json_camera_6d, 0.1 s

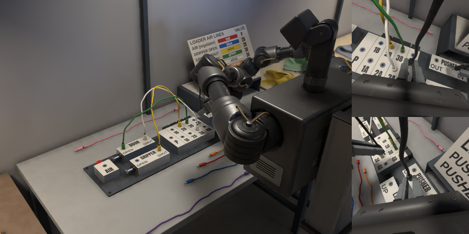R 212 -87 1810, -67 72 18, -32 -49 81, 12. L 119 -22 1703, -53 37 77, 67 -38 64, 12. Base. Camera 1002, 0 -85 -53
{"right": {"position": [0.212, -0.087, 1.810], "rotation": [-0.672, -0.482, -0.562, -0.321, -0.495, 0.808], "gripper": 0.012}, "left": {"position": [0.119, -0.022, 1.703], "rotation": [-0.525, -0.850, 0.048, 0.670, -0.378, 0.639], "gripper": 0.012}, "base": [0.000, 0.000, 0.000]}

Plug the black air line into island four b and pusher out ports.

{"right": {"position": [0.210, -0.083, 1.811], "rotation": [-0.672, -0.482, -0.563, -0.319, -0.497, 0.807], "gripper": 0.000}, "left": {"position": [0.116, -0.020, 1.708], "rotation": [-0.531, -0.847, 0.025, 0.659, -0.395, 0.640], "gripper": 0.000}, "base": [0.000, 0.000, 0.000]}
